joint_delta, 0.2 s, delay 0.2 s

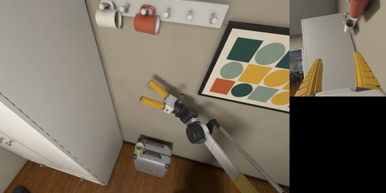R joints 14 10 107 -63 -56 -103, 700 31 1450, 73 58 37, 64 -77 -4, 100. Torso joints 88. Camera 271 281 2002, 55 -32 -77, -49 -87 1

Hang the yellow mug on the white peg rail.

R532576567287408504500
